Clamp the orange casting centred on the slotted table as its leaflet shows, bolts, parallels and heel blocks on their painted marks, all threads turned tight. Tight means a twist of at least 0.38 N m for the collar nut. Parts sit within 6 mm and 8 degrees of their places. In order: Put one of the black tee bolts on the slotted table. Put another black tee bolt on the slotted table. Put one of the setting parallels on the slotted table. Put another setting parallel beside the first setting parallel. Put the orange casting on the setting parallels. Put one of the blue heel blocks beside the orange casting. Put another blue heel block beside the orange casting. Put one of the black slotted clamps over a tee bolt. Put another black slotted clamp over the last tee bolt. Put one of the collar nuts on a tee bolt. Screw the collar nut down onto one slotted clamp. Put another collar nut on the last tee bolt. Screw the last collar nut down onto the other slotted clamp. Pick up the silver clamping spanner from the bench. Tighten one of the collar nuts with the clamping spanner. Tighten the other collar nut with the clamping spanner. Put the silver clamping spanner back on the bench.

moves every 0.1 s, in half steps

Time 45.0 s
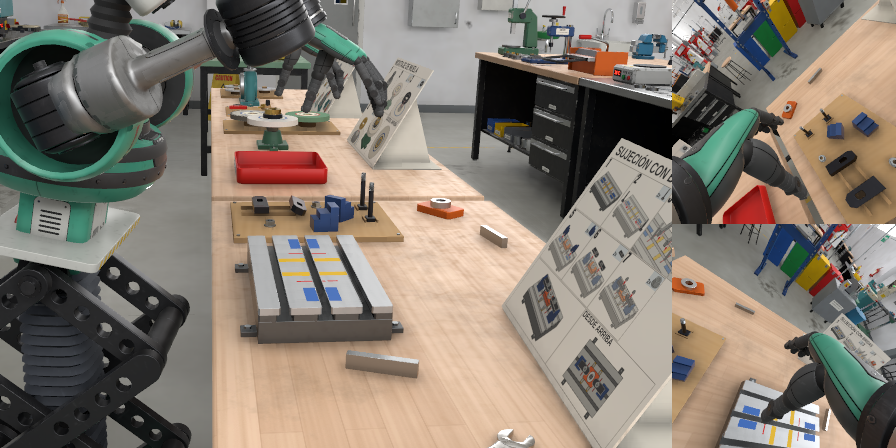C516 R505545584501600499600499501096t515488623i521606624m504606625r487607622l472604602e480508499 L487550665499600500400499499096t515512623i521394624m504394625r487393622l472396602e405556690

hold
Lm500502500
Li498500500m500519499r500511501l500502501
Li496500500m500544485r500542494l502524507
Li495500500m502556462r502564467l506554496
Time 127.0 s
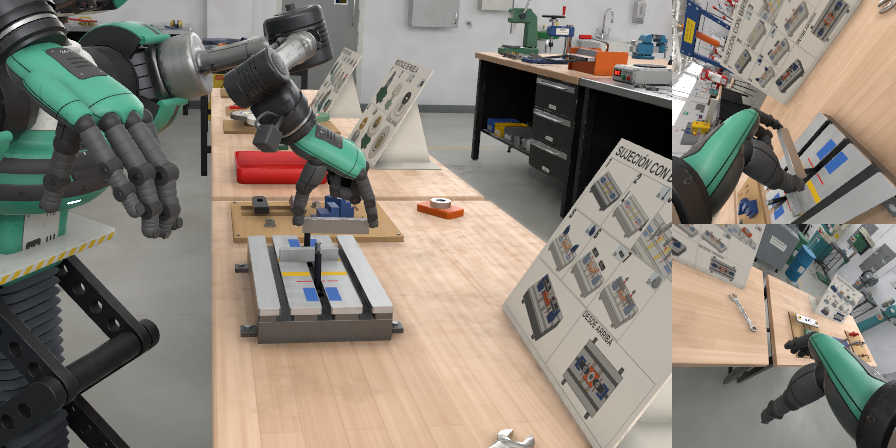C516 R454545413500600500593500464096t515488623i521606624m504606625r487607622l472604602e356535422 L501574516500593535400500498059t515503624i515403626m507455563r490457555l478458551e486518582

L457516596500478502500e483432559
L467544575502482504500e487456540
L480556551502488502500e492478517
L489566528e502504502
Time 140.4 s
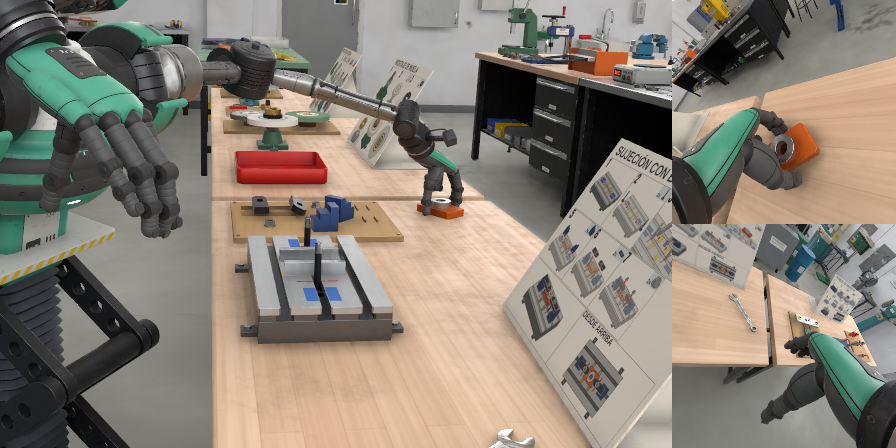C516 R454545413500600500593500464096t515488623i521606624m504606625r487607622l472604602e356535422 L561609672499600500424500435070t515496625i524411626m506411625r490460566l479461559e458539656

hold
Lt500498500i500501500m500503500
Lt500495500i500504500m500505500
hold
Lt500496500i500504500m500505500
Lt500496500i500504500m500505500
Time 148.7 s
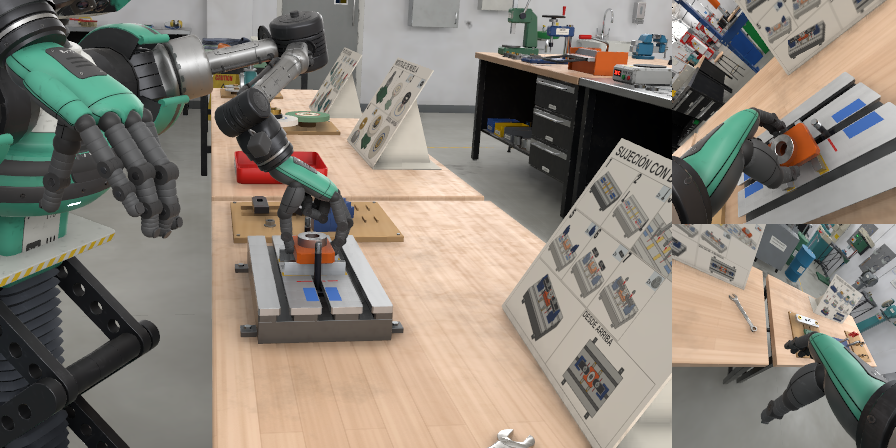C516 R454545413500600500593500464096t515488623i521606624m504606625r487607622l472604602e357536422 L494592541500600503401500487049t515486624i524421625m507421625r489458556l478458551e484522618

hold
L498500500t504466491i499516497m499517495r500499500
Lt501488499i500506500m499506499
Lt500501500i500499500m500499500r500501500
Lt500501500i500499500r500501500
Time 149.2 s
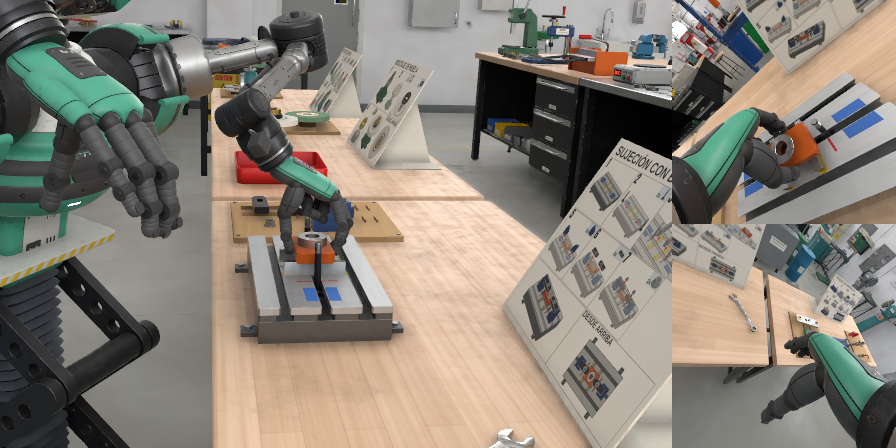C516 R454545413500600500593500464096t515488623i521606624m504606625r487607622l472604602e357536422 L494592541500600503401500487052t515487625i524420626m506420625r490457556l478458551e485522618

Lt500502500i500498500m501498500
Lt500502500i500498500m500498500
L500500500t500506500i500495500m500495500r500500501l500501501
Lt500509500i500490500m500490500r500500502l500502504
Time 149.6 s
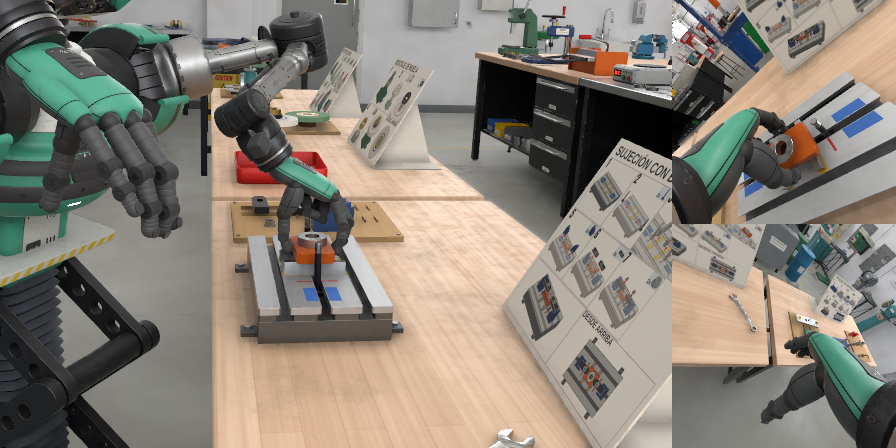C516 R454545413500600500593500464096t515488623i521606624m504606625r487607622l472604602e357536422 L494592540500600503401500487060t515492625i524416626m507416625r490458557l478459552e485522618

Lt500506500i500493500m500493500r500501506l500501503
Lt500502500i500497500m500497500r500501504l501502504
Li500501500l501502503
Lr500500502l501501503
Li500501500r500500502
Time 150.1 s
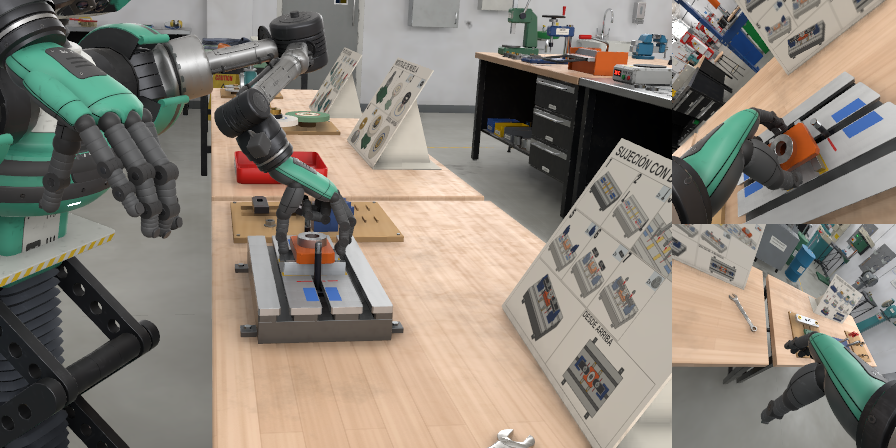C516 R454545413500600500593500464096t515488623i521606624m504606625r487607622l472604602e357536422 L494592540500600503401500487069t515495625i524411626m507411626r490460562l478462557e485522618

Lr500500502l501500502
Lr500500502
Lr500500502l500500501
L500494500r500500502l500499501
L500484500
L500464504500502500500e491482511
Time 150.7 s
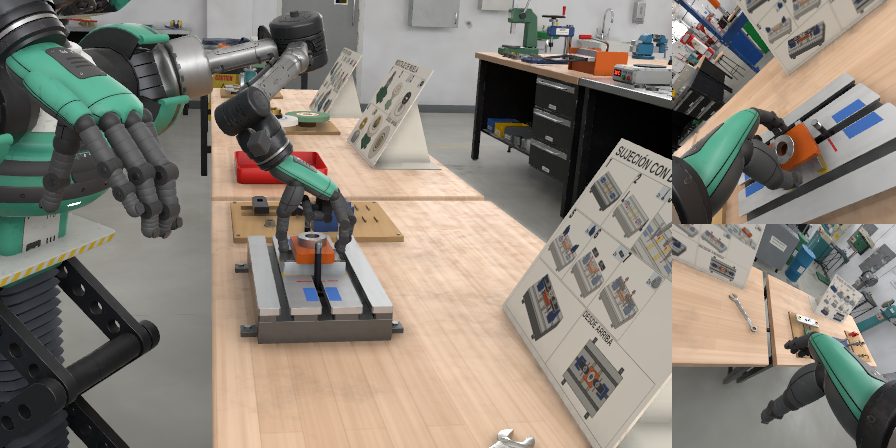C516 R454545413500600500593500464096t515488623i521606624m504606625r487607622l472604602e357536422 L494591540500600503401500487069t515495625i524411626m507411626r490459566l479461559e484522618

L503440508500506500500e483472524
L513428523500516500500
L524440547500530500500
L539452574500542500500
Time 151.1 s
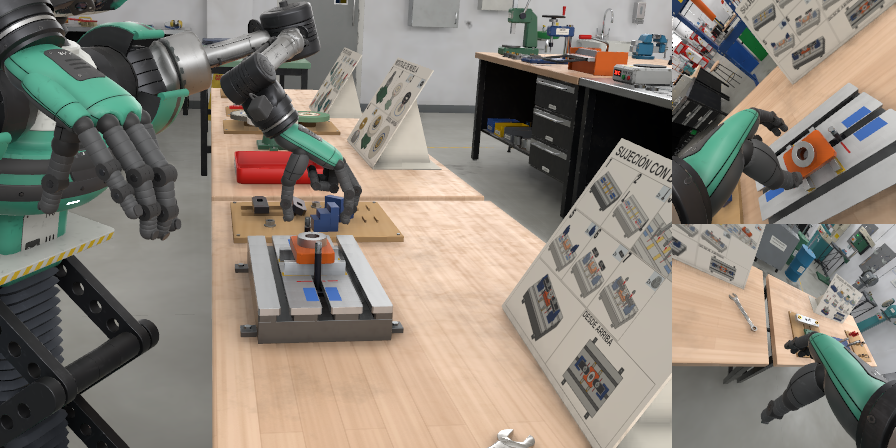C516 R454545413500600500593500464096t515488623i521606624m504606625r487607622l472604602e356535422 L496579545500600503400500498069t515495625i524411626m507411626r490459566l479461560e479518628

L548476593500554500500
L549492605500560500500
L546498611500564500500
L536496614500562500500
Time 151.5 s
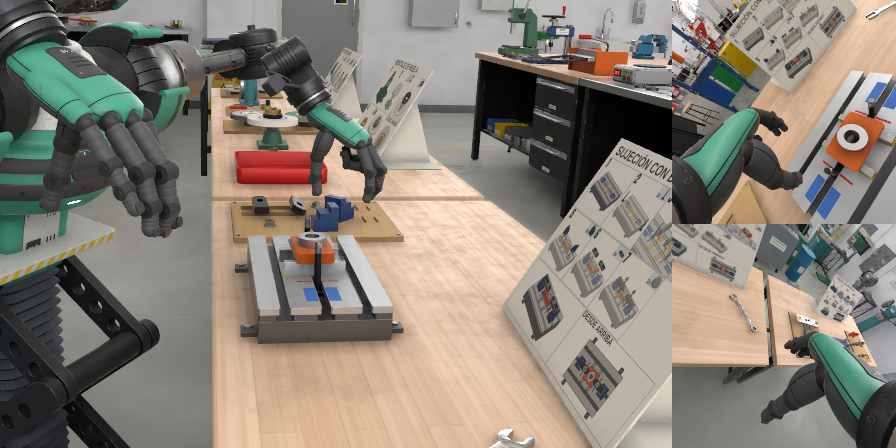C516 R454545413500600500593500464096t515488623i521606624m504606625r487607622l472604602e356535422 L506576564500600503407499536069t515495625i524411626m507411626r490459566l479461560e459532655

L522498616500562500500
L509498618500560500500
L497498619500558500500e405564528
L486498619500556500500
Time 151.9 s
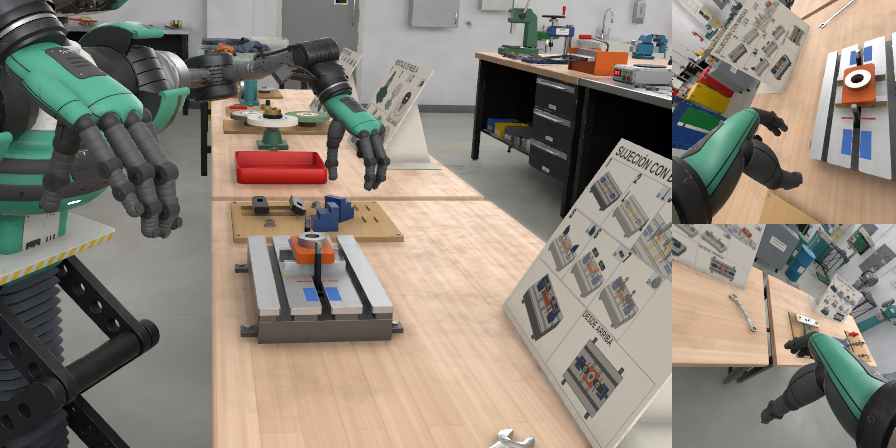C516 R454545413500600500593500464096t515488623i521606624m504606625r487607622l472604602e356535422 L509575588500600502429498571069t515495625i524411626m507411626r490459566l479461560e437545666

L478498616500554500500
L472502614502552502500
L470502613502552502500
L471514604502548502500e472520499
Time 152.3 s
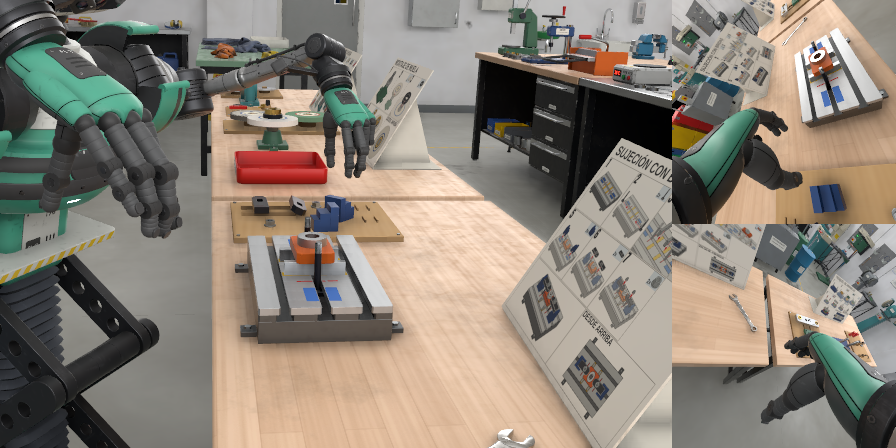C516 R454545413500600500593500464096t515488623i521606624m504606625r487607622l472604602e356535422 L505575608501600501455499589069t515495625i524411626m507411626r490459566l479461560e425553667

L475536590502540502500e479522497
L484552562504528501500
L492556535504516501500
L496550515504508501500
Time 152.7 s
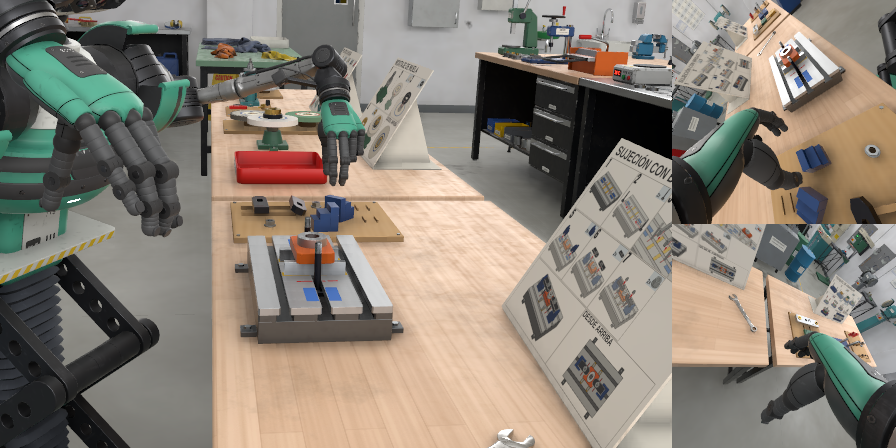C516 R454545413500600500593500464096t515488623i521606624m504606625r487607622l472604602e356535422 L501583624501600501479499598069t515495625i524411626m507411626r490459566l479461560e420557666

L499532504
L498518500
L500508500
hold
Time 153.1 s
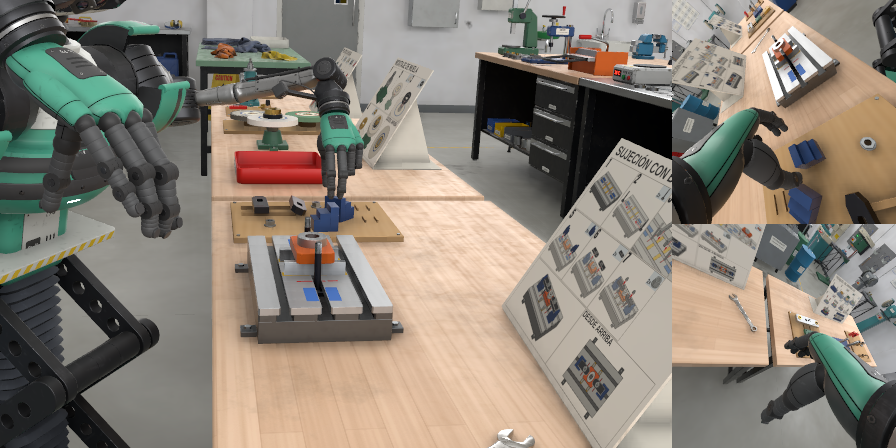C516 R454545413500600500593500464096t515488623i521606624m504606625r487607622l472604602e356535422 L501588625501600502480498598069t515495625i524411626m507411626r490459566l479461560e419557666

hold
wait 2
L498504500t500496500i500504500m500505500
L496512499498500502500
L494524499t500496500i500504500m500505500
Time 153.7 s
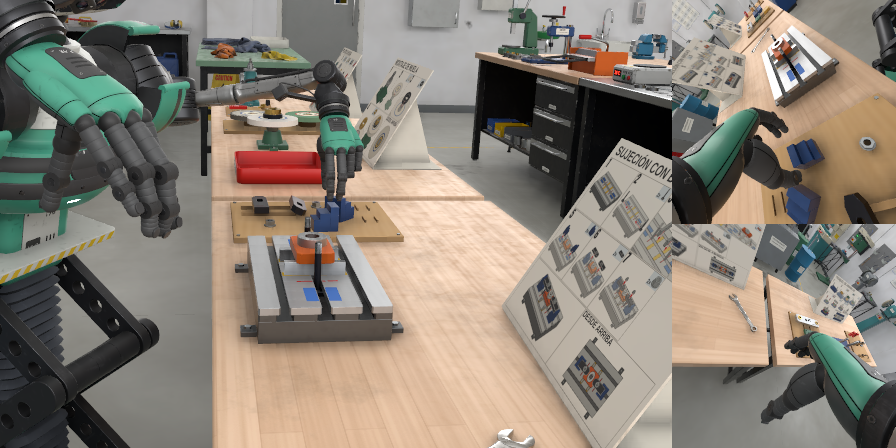C516 R454545413500600500593500464096t515488623i521606624m504606625r487607622l472604602e356535422 L501590625500600502480498598062t515492625i524415626m507415626r490459566l479461560e419557666

L494534499498502502500t500496500i500504500m500504500
L496538500t500496500
L498538500i500502500e494508499
L498534500t500487499i499506500m500507499r500500498l500500498e494508499
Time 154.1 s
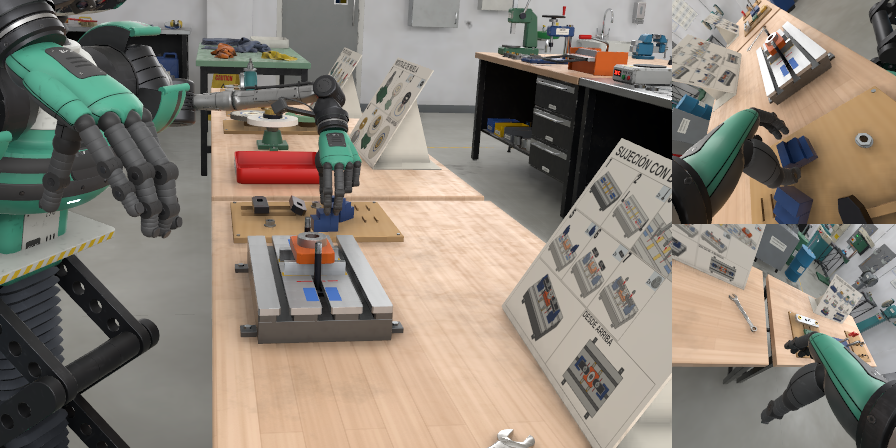C516 R454545413500600500593500464096t515488623i521606624m504606625r487607622l472604602e356535422 L500598624499600501481499598055t515488625i524418626m507419626r490459566l479461560e418557666

L500528500t500498500i500501500m500502500r500501500l501500500e496508499
L500516500t500501500m500499500r500500501
L500510500l500500501
hold
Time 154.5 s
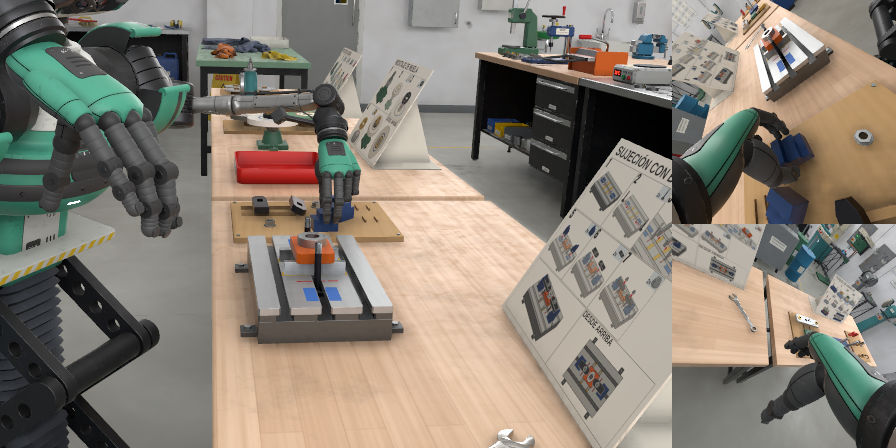C516 R454545413500600500593500464096t515488623i521606624m504606625r487607622l472604602e356535422 L500601624499600501481499598053t515487625i524419626m507419625r490460566l479461560e418558666

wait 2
Lt500496500i500503500m500503500
Lt500494500i500505500m500505500
Li500505500m500505500
Lt500495500i500505500m500505500
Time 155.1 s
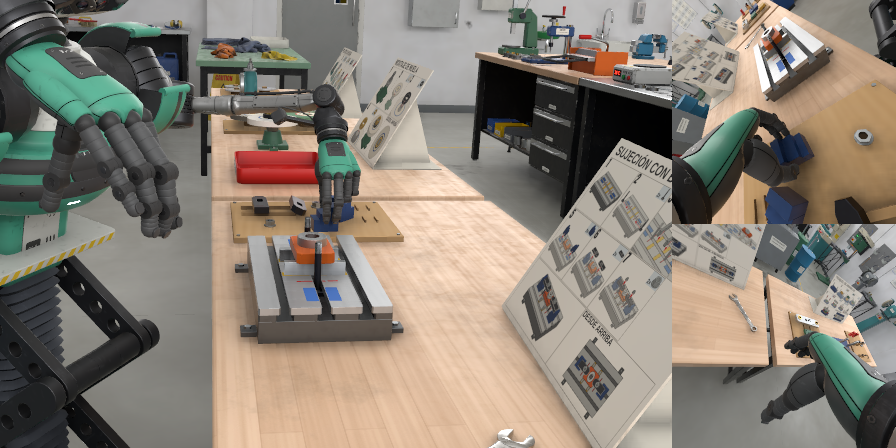C516 R454545413500600500593500464096t515488623i521606624m504606625r487607622l472604602e356535422 L500601624499600501481499598046t515484625i524422626m507422625r490460566l478461560e417558666

Lt500496500i500505500m500505500
Lt500496500i500506500m500505500
Lt500501500i500506500m500505500
Li500501500m500502500
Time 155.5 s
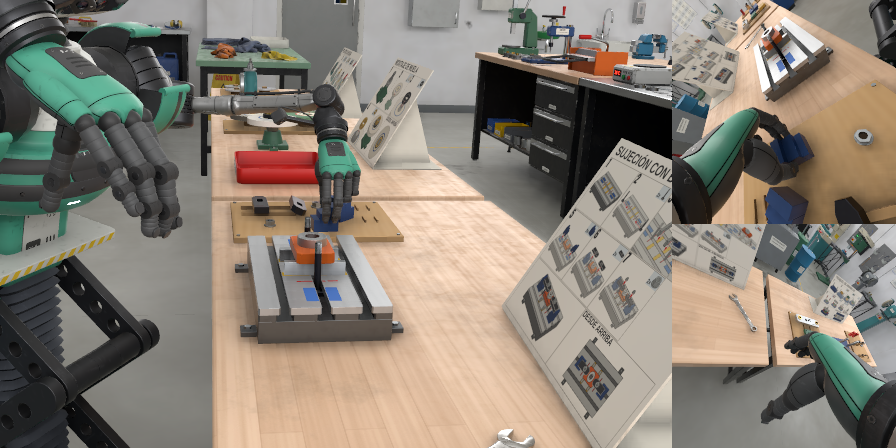C516 R454545413500600500593500464096t515488623i521606624m504606625r487607622l472604602e356535422 L500601624499600501481499598038t515481625i524428626m507428626r490460566l478461560e417558666

Lt501486497i499507498m500506498r500500498l501500499
L500500502t502472492i498513496m499512495r500500497l501500497
Lt503462487i498519495m499517493
Li498518495r500500497
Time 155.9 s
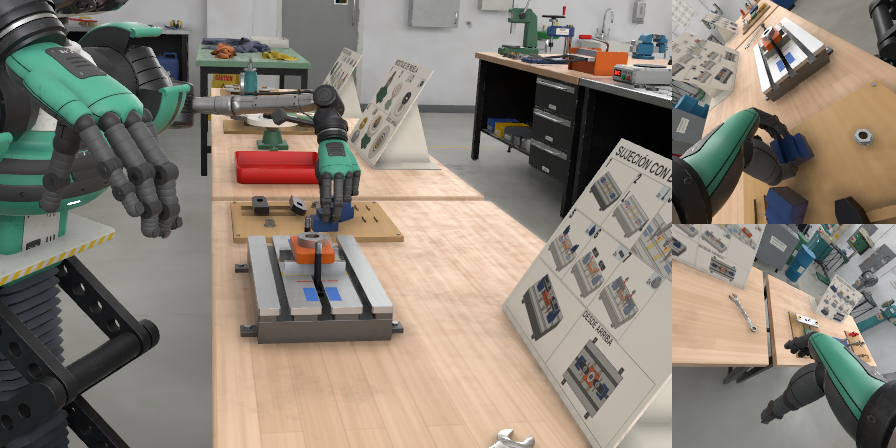C516 R454545413500600500593500464096t515488623i521606624m504606625r487607622l472604602e356535422 L500601624499600501481499598034t515478624i523429625m506429625r490460564l479461557e418558666

Li498519494m499518493r500500497l501500497
hold
Lr500500497
Lr500500497l500500498
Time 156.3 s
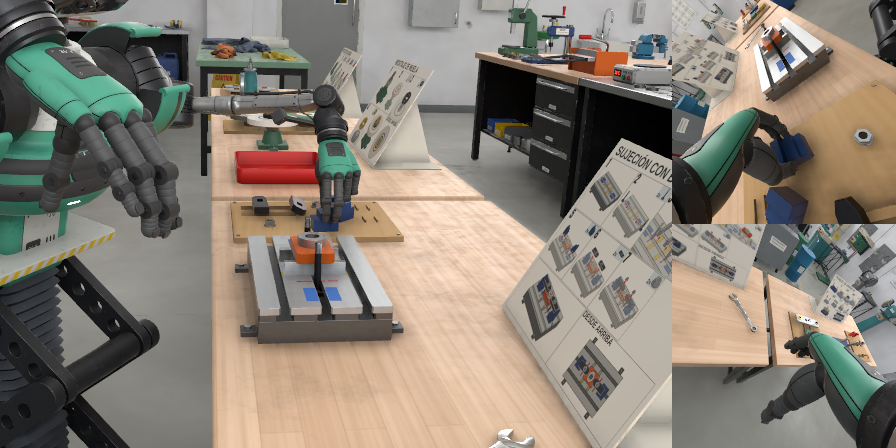C516 R454545413500600500593500464096t515488623i521606624m504606625r487607622l472604602e356535422 L500601624499600501481499598034t515478624i523430625m506430625r490460560l479461554e418558666

L500492500
L500482500
L500462500t503464487r500499498l500499498
L500440498
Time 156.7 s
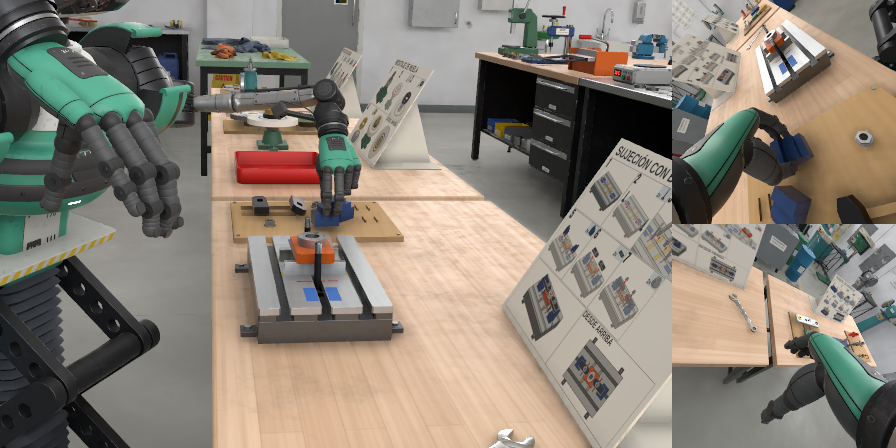C516 R454545413500600500593500464096t515488623i521606624m504606625r487607622l472604602e356535422 L500597625499600501481499598034t515479624i523430625m506430625r490460558l479460552e418558666

L498418498e512496501
L498408496e518498500
L499410492500502500500r499499499l500499499
L500416480500508500500
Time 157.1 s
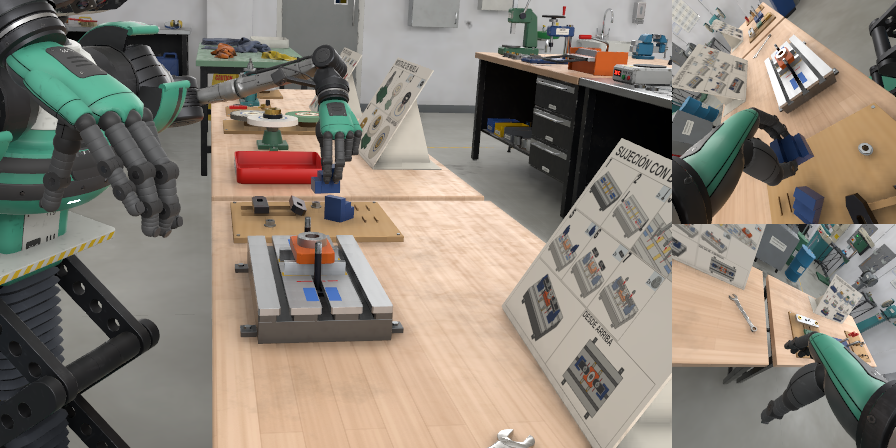C516 R454545413500600500593500464096t515488623i521606624m504606625r487607622l472604602e356535422 L500580624500600502482498598034t515479624i523430625m506430625r490459557l478459551e421557666

L501428458498518500500
L500446432500528500500t503464487m500517494r500498499l500499500
L499468411500536500500
L498484403500538500500
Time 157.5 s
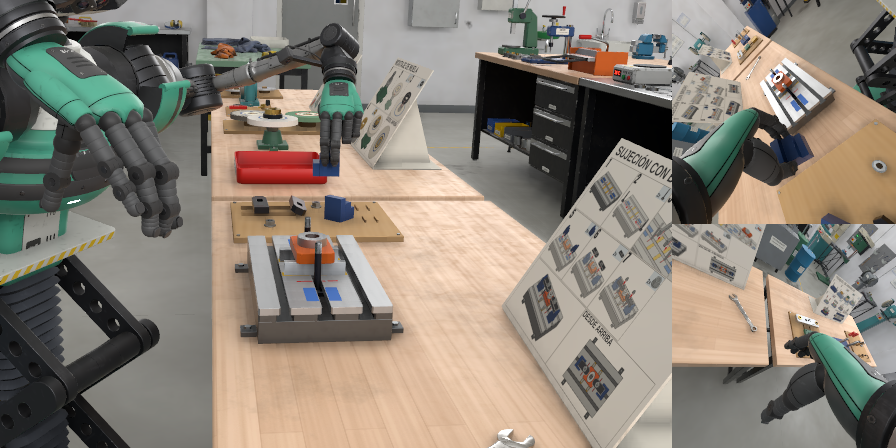C516 R454545413500600500593500464096t515488623i521606624m504606625r487607622l472604602e356535422 L499571610500600501502499600034t515479624i523430625m506430625r490457556l478458551e430551666

L498494402500540500500
L498498402500540500500
L498498402498540500500
L498498402498538500500
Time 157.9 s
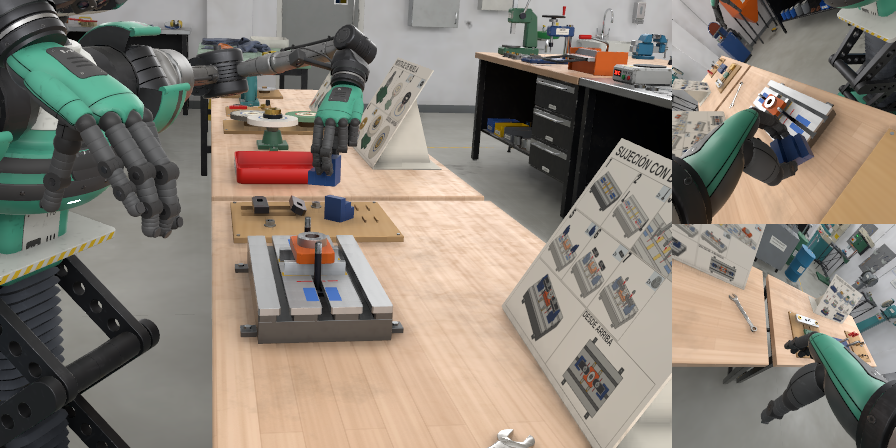C516 R454545413500600500593500464096t515488623i521606624m504606625r487607622l472604602e356535422 L499572592500600502526498596034t515479624i523430625m506430625r490457556l478458551e444541663

L498496402498538500500
L498496403498540500500
L498496403498540500500e577444442
L500496403500540498500e576444434
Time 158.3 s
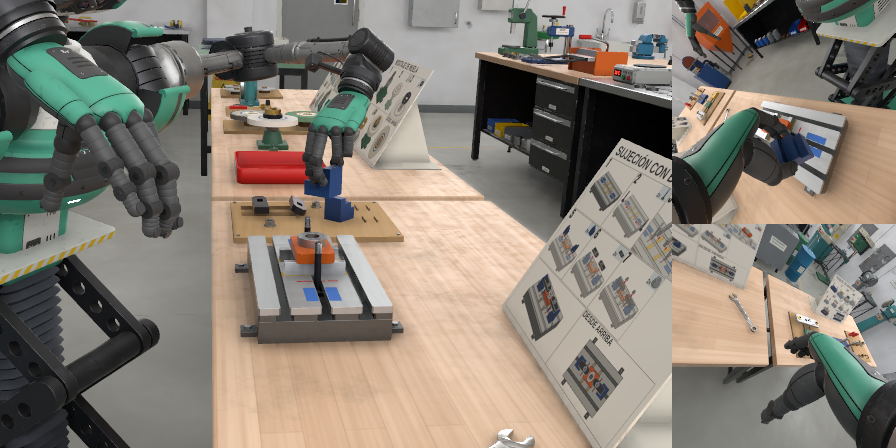C516 R454545413500600500593500464096t515488623i521606624m504606625r487607622l472604602e356535422 L498572570499600501555499584034t515478624i523430625m506430625r490457556l478458551e460531654

L500494401500538498500e574448426
L498498402500538500500e572460416
L498494402498540500500e567466409
L496496404498540498500e561476406
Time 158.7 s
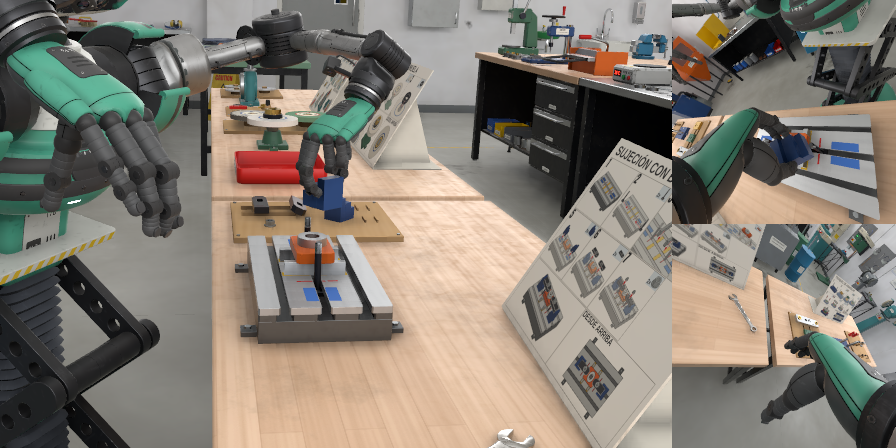C516 R454545413500600500593500464096t515488623i521606624m504606625r487607622l472604602e356535422 L498572553499600502573499568034t515479624i523430625m506430625r490457556l478458551e475522637

L498496403498540498500e554482401
L498496403500540500500e547484393
L498496403500540500500e541490388
L496498404500538500500e532494385
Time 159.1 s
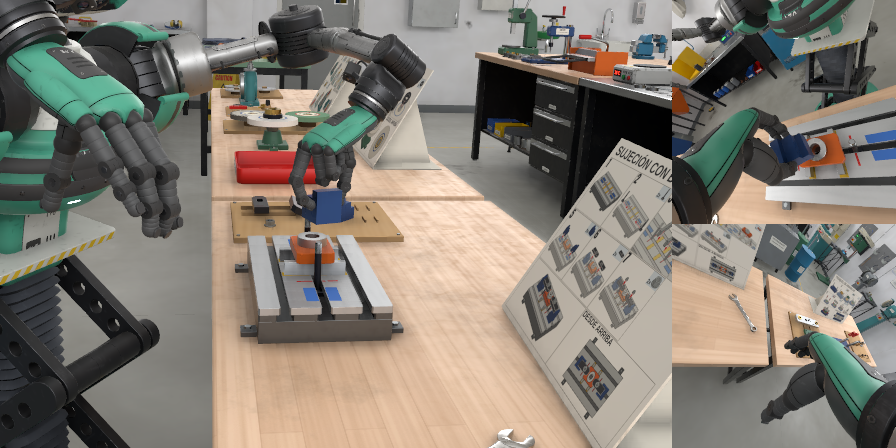C516 R454545413500600500593500464096t515488623i521606624m504606625r487607622l472604602e356535422 L497572531499600502591500542034t515479624i523430625m506430625r490457556l478458551e485519615

L498500403500538498500e523502378
L498508403500540498500e513508377
L498526416498536498500e506516388
L498550438500526500500e501526413
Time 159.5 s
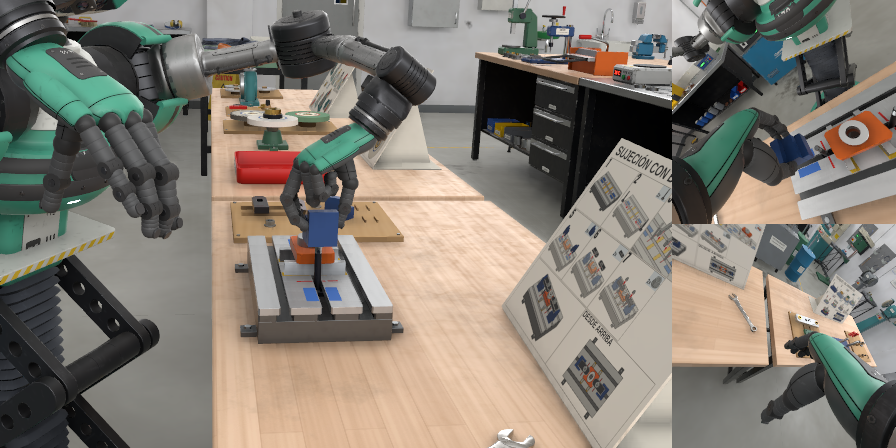C516 R454545413500600500593500464096t515488623i521606624m504606625r487607622l472604602e356535422 L496576513500600501598500518034t515478624i523430625m506430625r490457556l478458551e488521591

L500562464500516500500e501532445
L500562484e503530473
L502546498
L500528502500500498500
